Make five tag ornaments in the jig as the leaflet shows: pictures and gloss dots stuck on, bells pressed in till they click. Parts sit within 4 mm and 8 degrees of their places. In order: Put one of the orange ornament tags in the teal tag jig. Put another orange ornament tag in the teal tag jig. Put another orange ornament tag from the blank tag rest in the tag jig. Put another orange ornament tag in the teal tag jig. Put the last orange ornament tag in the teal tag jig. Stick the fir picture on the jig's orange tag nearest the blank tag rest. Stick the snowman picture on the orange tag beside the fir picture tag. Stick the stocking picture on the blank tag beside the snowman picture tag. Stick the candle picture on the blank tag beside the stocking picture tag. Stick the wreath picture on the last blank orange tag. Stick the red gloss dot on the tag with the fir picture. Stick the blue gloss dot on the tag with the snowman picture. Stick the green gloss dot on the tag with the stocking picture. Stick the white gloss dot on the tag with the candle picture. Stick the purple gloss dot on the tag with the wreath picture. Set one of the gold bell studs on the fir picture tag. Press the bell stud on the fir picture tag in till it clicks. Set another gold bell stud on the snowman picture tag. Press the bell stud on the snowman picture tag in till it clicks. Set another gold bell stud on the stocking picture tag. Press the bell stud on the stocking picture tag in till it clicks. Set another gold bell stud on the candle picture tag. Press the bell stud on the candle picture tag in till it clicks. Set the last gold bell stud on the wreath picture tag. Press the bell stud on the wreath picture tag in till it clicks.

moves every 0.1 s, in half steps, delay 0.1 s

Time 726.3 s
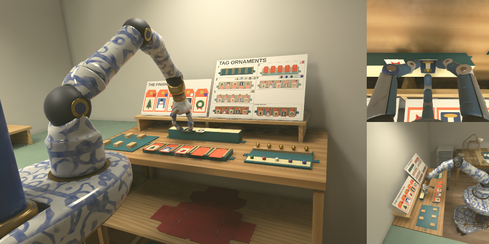C514 R501583558513596526446485583029t500477646i520513646m482511645e468480477

hold
hold
R502502500
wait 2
R502498500
R501488496
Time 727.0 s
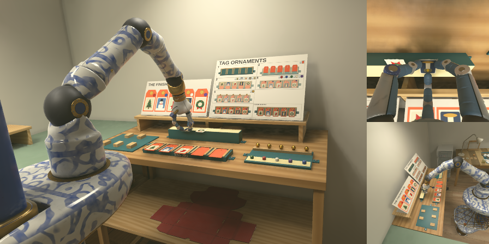C514 R501583558513596526446485583028t500477646i520513646m484510645e469479477

R501480487i498497499
R502484461t500501499m499500500
R504496432
R507502410498498500500
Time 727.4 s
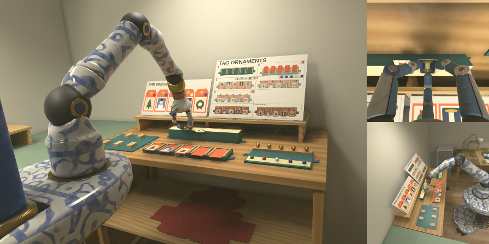C514 R501580550513596526446485583028t500476646i519513646m483510645e468473472

R512506401494498501500t500501500
R516510403493498504500
R520512404493498504500
R522512403491498504500
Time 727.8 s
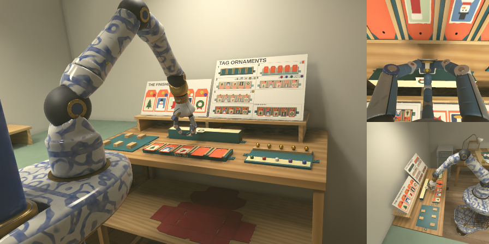C514 R504582529512597523445487582029t500476646i519512646m483510645e471466461

R522512403490498502500
R522512403490498502500
R521510406493498504500
R516510423493500504500
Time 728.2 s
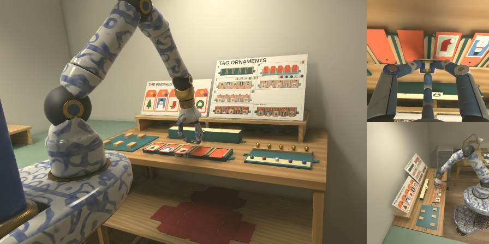C514 R509585508510598518444491582029t500476646i519512646m483510645e474462451

R513508444494500501500
R506504470
R502500489
hold
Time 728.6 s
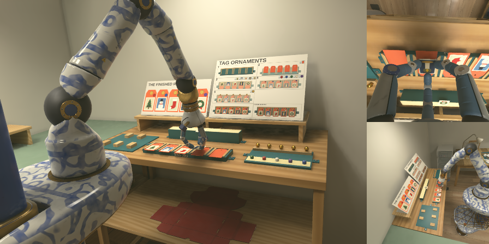C514 R510586501509598515444492582029t500476646i519512646m483510645e475461448

hold
R502516502498498502500
R504530501495496505500
R505524503484498510500
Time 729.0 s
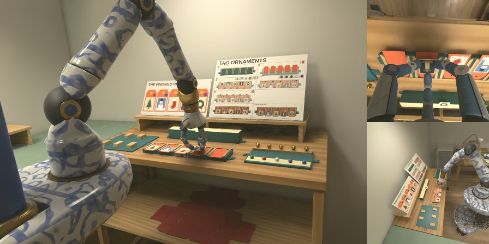C514 R511589501507599514443493582029t500476646i519512646m483510645e478464449

R505510505472500514500
R504504507468500515500
R504506507468500515500
R501510506476500511500
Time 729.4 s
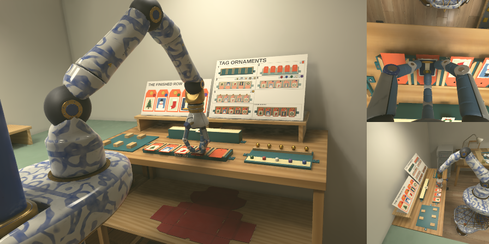C514 R511590501496600493443504582029t500476646i519513646m483510645e481471457

R501512504485500507500
R500510500t500503499
Rt500504499i497497499m499501502
Ri496496498
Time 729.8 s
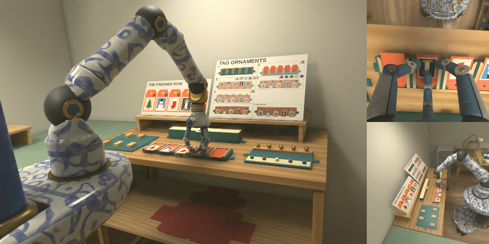C514 R512591502493599487442507581028t500475646i520513646m486508642e482475459

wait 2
Rt500501499i500497499m494503503
R500504498t500496500i505501500m488506504
R497504497t500492500i509503500m484509504
R496502493t500491501i510503501m482510505
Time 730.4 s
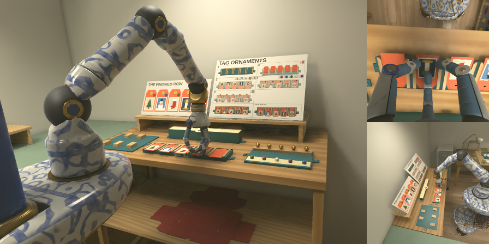C514 R511591501493599487442507581032t500473646i522514646m485509642e482475459

R496504493t500491501i508503501m481511505
R496504493m482510505
R496506493t500499500i501501500m482510504
R496506493t500501500m482510505
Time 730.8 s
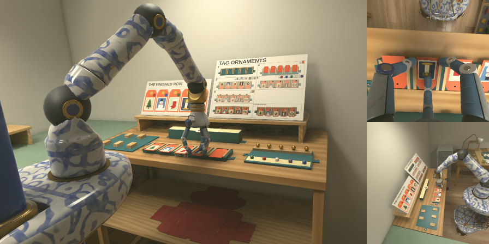C514 R511591500493599487442507581050t500464647i530517647m476514644e482473458

Rm483510505
Rm484509504
Rm484509504
hold
Rt500501500i499499500m489506504
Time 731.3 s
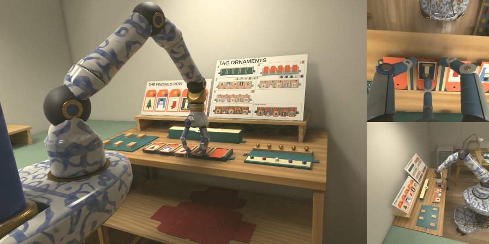C514 R510590499494599487442507581053t500466647i530517646m470517645e482472458

R500490500t500503499i497498499m499501502
R501468506t500511497i487493496m511494498
R504456536t500520493i477487490m525486490
R507460570t500497501i503502501m501499500
